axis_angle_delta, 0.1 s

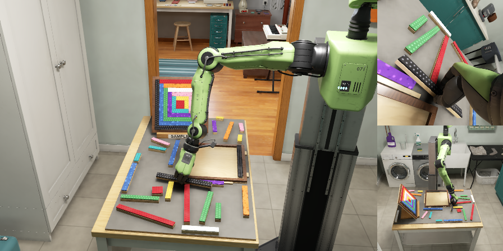R 207 -579 41, -26 -29 -92, 97 -5 -25, 8, tips 15 30 124, 16 61 125, 6 44 70, -10 40 61. Base. Camera 1377 -251 946, -85 -22 -47, -25 97 0

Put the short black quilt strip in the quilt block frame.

position: 0.7 0.5 1.2; rotation: -0.98 0.19 -0.07 7.8; gripper: 0.0; thumb: 0.2 1.7 -0.5; index: 0.3 -1.7 -0.6; middle: 0.0 0.0 -0.2; ring: 0.0 0.0 -0.2
base: 0.0 0.0 0.0
